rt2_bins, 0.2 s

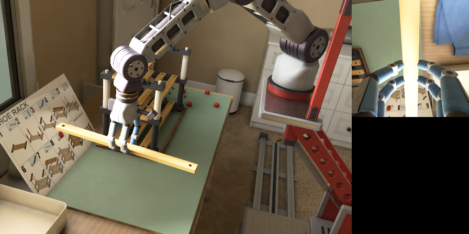R 638 516 252, 1 0 -100, 8 100 0, 24, tips 19 -19 146, 18 21 146, -18 21 146, -18 -19 146. Base. Camera 331 1356 855, 17 -86 -49, -96 -25 11

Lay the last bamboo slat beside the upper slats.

0 128 108 154 128 130 104 236 128 128 128 128 128 128 128 128 128 128 128 128 128 128 128
